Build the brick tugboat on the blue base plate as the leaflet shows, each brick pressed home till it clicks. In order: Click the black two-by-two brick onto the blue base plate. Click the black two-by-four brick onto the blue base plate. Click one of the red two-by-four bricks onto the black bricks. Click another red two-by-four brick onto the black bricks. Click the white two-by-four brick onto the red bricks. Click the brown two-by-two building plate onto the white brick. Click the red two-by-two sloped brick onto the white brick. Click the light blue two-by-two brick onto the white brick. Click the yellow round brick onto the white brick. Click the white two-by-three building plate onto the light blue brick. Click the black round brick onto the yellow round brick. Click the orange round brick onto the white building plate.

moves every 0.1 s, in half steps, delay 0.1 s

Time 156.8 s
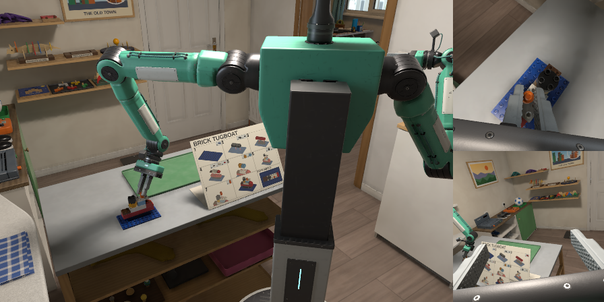C527 R649573588414507551551502586110e684650514 L410697538470579446413500548014e405567540

L501504498
L501502498
hold
hold
L501506498
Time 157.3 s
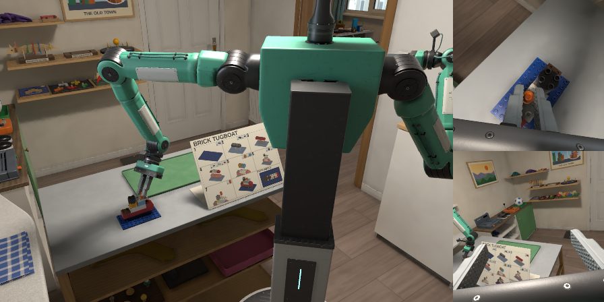C527 R649574588414507551551502586110e684650514 L410697538470579446413500548014e405567541

L501510498
L501510498503500499500
L501510498
hold
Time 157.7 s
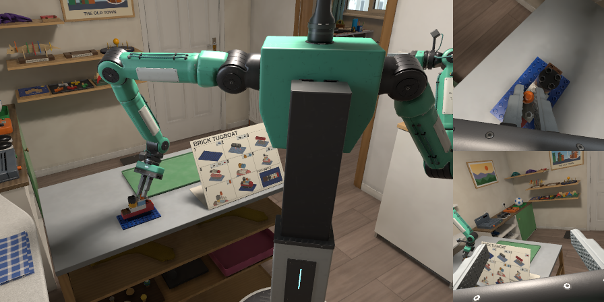C527 R650574588414507551551502586110e684650513 L410698538470579446412500548014e405568541

hold
hold
L501504498
L501500498501500498515
hold
